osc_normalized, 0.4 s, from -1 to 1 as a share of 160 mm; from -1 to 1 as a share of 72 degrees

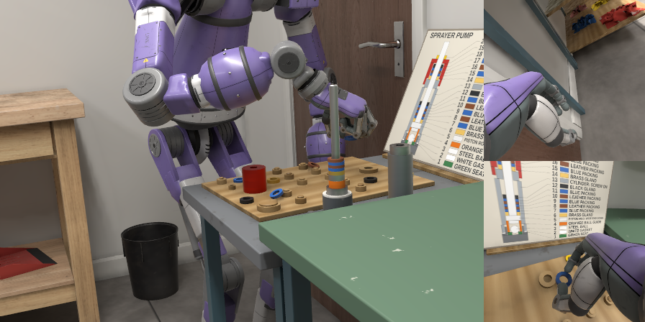R 479 -24 856, -18 29 -94, 85 53 0, 11, tips 18 28 107, 18 64 109, 6 44 67, -10 41 59. L 197 276 435, 0 0 -100, -100 1 0, 34, tips 15 -22 124, 21 -72 125, 4 -71 126, -12 -72 122. Base. Camera 1365 -990 1121, -78 59 -22, 62 78 -7

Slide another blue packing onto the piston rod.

[0.272, -0.373, 0.384, -0.002, 0.001, -0.074, 1.00, 0.000, 0.000, 0.000, -0.001, 0.002, -0.006, 0.000, 0.007, -0.015, 0.000, 0.006, -0.010, 0.000, 0.000, 0.000, 0.000, 0.000, 0.000, 0.28, 0.000, 0.000, 0.000, 0.000, 0.000, 0.000, 0.000, 0.000, 0.000, 0.000, 0.000, 0.000, 0.000, 0.000, 0.000]
